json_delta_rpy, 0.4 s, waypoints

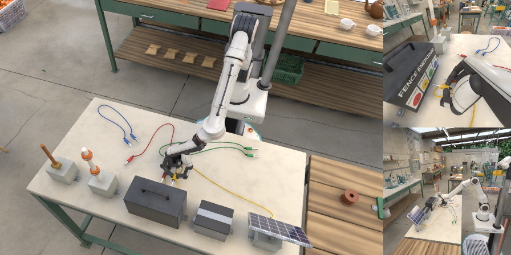R 685 -164 906, 58 5 -81, -8 -99 -11, 1, tips 25 50 154, 26 80 157, 9 64 89, -14 61 79, -32 59 72. Base. Camera 1211 27 1985, -60 -14 -79, -26 96 3

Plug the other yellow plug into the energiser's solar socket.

{"arm": {"position": {"x": 16.6, "y": -1.0, "z": -8.5}, "rotation": {"roll": -4.8, "pitch": 9.0, "yaw": -5.5}, "grip": 0.00, "thumb": {"thumb_x": 0.9, "thumb_y": 5.3, "thumb_z": -2.2}, "index": {"index_x": 0.8, "index_y": -5.3, "index_z": -2.5}, "middle": {"middle_x": 0.0, "middle_y": 0.0, "middle_z": -0.1}, "ring": {"ring_x": -0.2, "ring_y": 0.3, "ring_z": -0.2}, "little": {"little_x": 0.8, "little_y": 0.0, "little_z": 0.3}}, "base": {"forward": 0.2, "left": 0.0, "turn_left": 0.0}}
